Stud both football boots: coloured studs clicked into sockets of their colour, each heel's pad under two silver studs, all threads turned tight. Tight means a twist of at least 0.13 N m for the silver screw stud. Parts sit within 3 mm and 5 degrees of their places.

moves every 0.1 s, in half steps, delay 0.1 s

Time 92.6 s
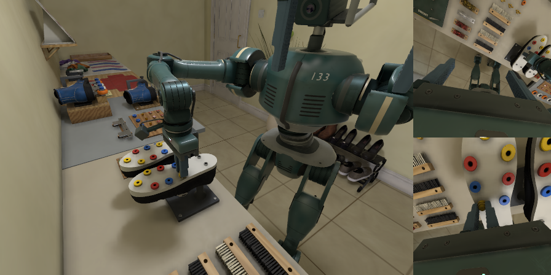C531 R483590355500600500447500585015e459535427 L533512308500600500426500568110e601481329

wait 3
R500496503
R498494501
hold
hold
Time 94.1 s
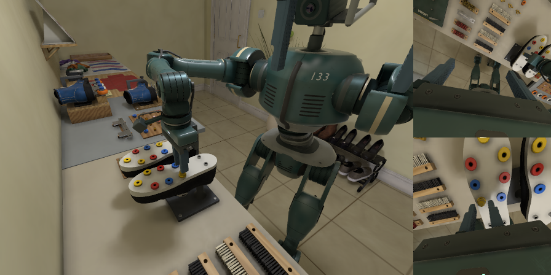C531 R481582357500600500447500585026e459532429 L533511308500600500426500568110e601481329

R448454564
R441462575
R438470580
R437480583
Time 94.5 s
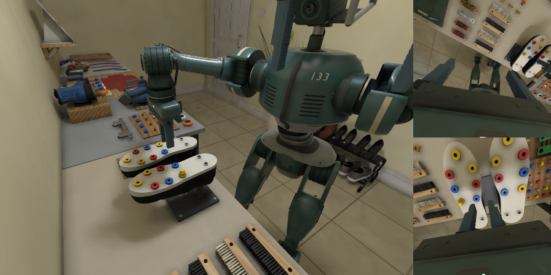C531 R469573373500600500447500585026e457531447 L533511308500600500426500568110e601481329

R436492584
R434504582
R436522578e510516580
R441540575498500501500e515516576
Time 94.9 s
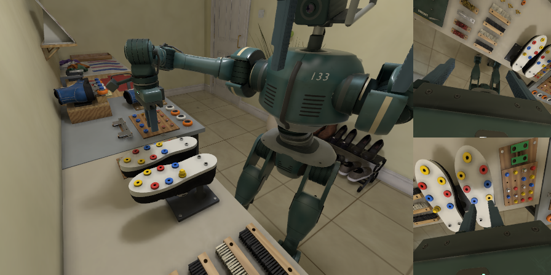C531 R454574391501600500447500585026e458534465 L533511308500600500426500568110e601481329

R446558568e516524568
R453572558
R462586549
R471596537
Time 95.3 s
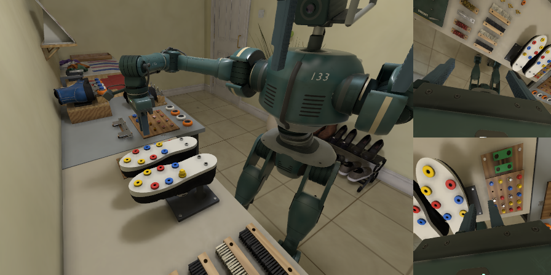C531 R444589404500600500447500585026e461540478 L533511308500600500426500568110e601481329

R479598526
R486596515
R492586509
R496568505
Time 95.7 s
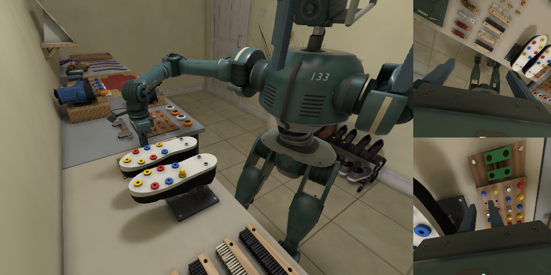C531 R440610409500600500447500585026e462545480 L533511308500600500426500568110e601481329

R498548504
R498530501
R500516500
hold
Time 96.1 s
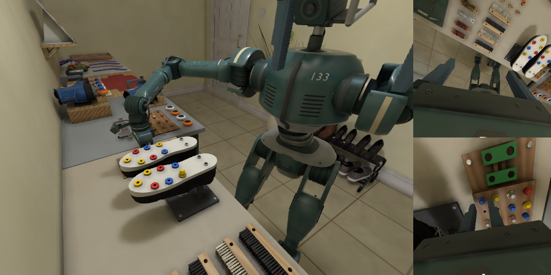C531 R440618409500600500447500585026e462546479 L533511308500600500426500568110e601481329

hold
hold
R500516500
R500530500
R500530500
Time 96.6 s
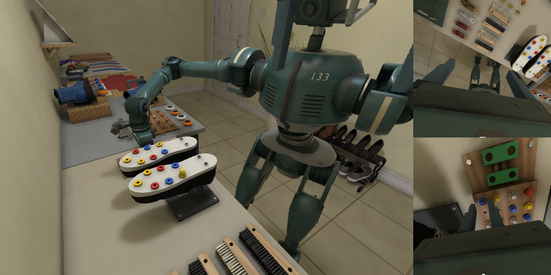C531 R440619409500600500447500585026e462547479 L533511308500600500426500568110e601481329

R500522500501500502500
R502512499
hold
R500500500
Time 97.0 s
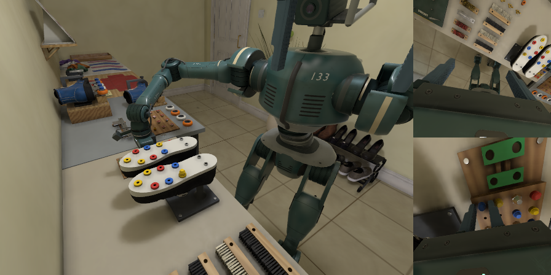C531 R440624409500600500447499585026e462548478 L533511308500600500426500568110e601481329

hold
R500500500500500500474
hold
hold
hold
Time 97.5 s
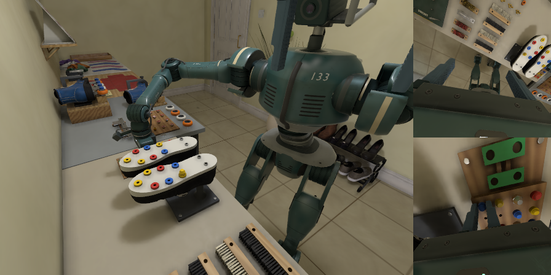C531 R440624409500600500447499585016e462548478 L533511308500600500426500568110e601481329

R500496500
R500472500
R500446500e502480509
R502422499
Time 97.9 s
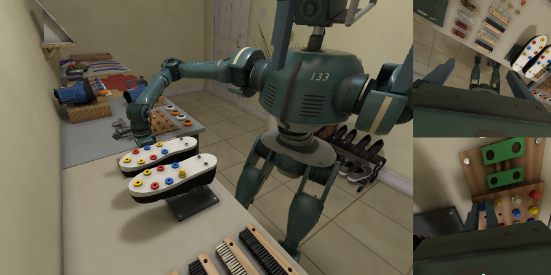C531 R440620409500600500447500585015e462546479 L533511308500600500426500568110e601481329

R505406496
R508396491
R512394486
R519398476500498497500
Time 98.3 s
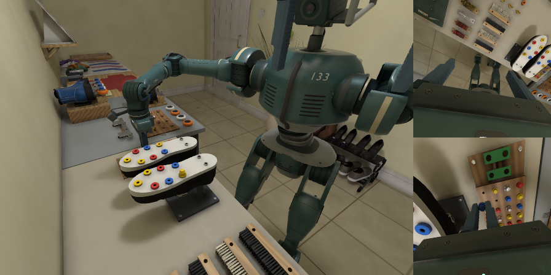C531 R442599407499600500447500585015e462542480 L533511308500600500426500568110e601481329

R527402467
R538412454
R547426442e485468446
R555448431e485466434
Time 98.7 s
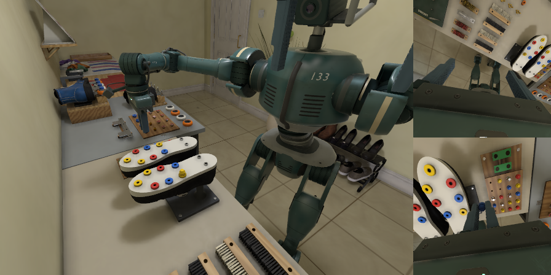C531 R449578399500600500447500585015e459536471 L533511308500600500426500568110e601481329

R564470422
R568492418500500500500
R567512419
R562528423500500500500
